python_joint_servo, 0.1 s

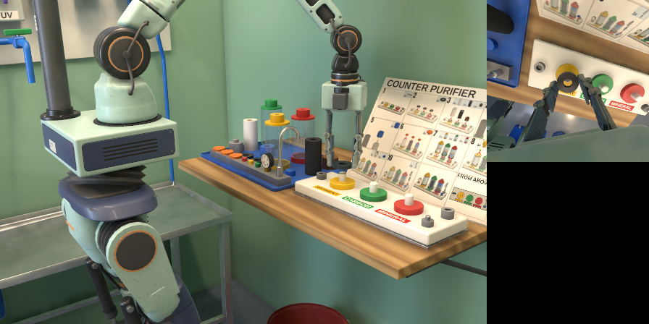R joints 11 40 -17 102 17 40 -70, 483 -209 108, 0 -1 -100, 54 -84 0, 47. Torso joints 428. Base. Camera -385 -1095 479, 52 80 -29, 83 -56 -3
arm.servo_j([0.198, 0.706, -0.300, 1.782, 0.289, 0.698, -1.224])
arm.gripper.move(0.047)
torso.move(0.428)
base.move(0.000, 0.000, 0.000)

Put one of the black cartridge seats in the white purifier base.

arm.servo_j([0.191, 0.733, -0.307, 1.782, 0.315, 0.675, -1.243])
arm.gripper.move(0.037)
